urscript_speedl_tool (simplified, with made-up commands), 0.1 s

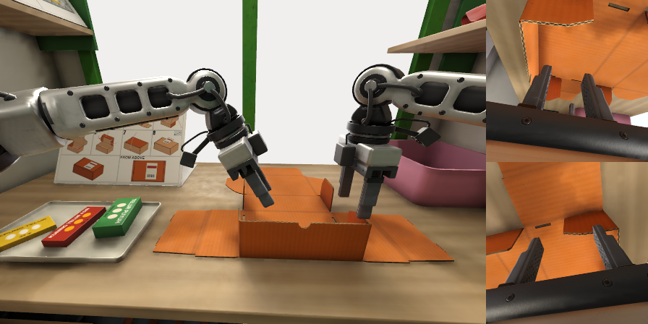R 217 204 324, 0 100 -2, -4 -2 -100, 66. L 43 186 323, 50 87 -1, 3 -1 100, 40. Base. Head 6 21. Camera 291, 0 36 93, 100 0 0

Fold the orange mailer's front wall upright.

right: speedl(in_tool([0.000, 0.000, 0.000, 0.00, 0.00, 0.00]), a=5)
right: rq_move(106)
left: speedl(in_tool([-0.119, -0.127, 0.053, 0.00, -0.34, -0.01]), a=5)
left: rq_move(163)
set_base([0.000, 0.000, 0.00])
set_head([0.00, 0.00])
